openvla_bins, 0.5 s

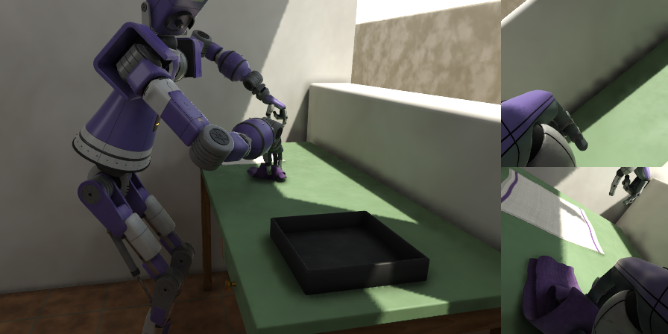R 72 17 1420, 2 92 40, 21 -39 90, 17, tips 16 37 120, 21 67 124, 4 72 124, -13 72 122. L 120 -191 1751, 2 96 28, -99 5 -11, 23, tips 15 -20 124, 15 -73 125, 6 -43 74, -10 -41 66. Base. Camera 1230, 1 -96 -27

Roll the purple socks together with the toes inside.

128 128 129 116 127 131 0 128 132 128 128 123 128 128 123 128 128 122 128 128 128 128 128 128 128 62 128 128 128 128 128 128 128 128 128 128 128 128 128 128 128
